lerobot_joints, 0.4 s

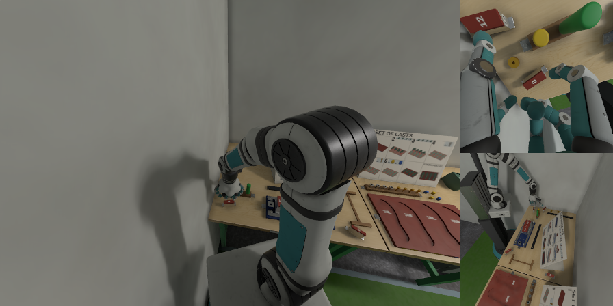R joints -12 8 135 0 37 -158, 413 79 883, 0 0 -100, -99 16 0, 80, tips 0 -107 138, 45 -14 146, -9 -13 117, 13 -18 90, -45 -14 147. Torso joints 623. Base. Camera 22 169 1574, 70 -16 -69, -23 -97 0
{"j1.pos": -12.5, "j2.pos": 7.8, "j3.pos": 135.1, "j4.pos": -0.2, "j5.pos": 37.3, "j6.pos": -158.2, "grip.pos": 51, "thumb_x.pos": 0.0, "thumb_y.pos": -107.3, "thumb_z.pos": 138.1, "index_x.pos": 44.8, "index_y.pos": -14.4, "index_z.pos": 146.4, "middle_x.pos": -9.1, "middle_y.pos": -12.5, "middle_z.pos": 116.5, "ring_x.pos": 12.6, "ring_y.pos": -17.7, "ring_z.pos": 90.3, "little_x.pos": -44.6, "little_y.pos": -14.2, "little_z.pos": 147.0, "t1.pos": 623.1, "forward.pos": 0.0, "left.pos": 0.0, "turn_left.pos": 0.0}

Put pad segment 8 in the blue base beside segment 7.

{"j1.pos": -12.5, "j2.pos": 9.4, "j3.pos": 135.2, "j4.pos": 0.2, "j5.pos": 35.5, "j6.pos": -159.3, "grip.pos": 51, "thumb_x.pos": 0.0, "thumb_y.pos": -107.0, "thumb_z.pos": 138.6, "index_x.pos": 45.5, "index_y.pos": -14.4, "index_z.pos": 147.0, "middle_x.pos": -10.2, "middle_y.pos": -14.2, "middle_z.pos": 113.0, "ring_x.pos": 12.2, "ring_y.pos": -16.8, "ring_z.pos": 93.1, "little_x.pos": -45.2, "little_y.pos": -14.3, "little_z.pos": 146.6, "t1.pos": 623.1, "forward.pos": -0.1, "left.pos": -0.1, "turn_left.pos": 0.0}
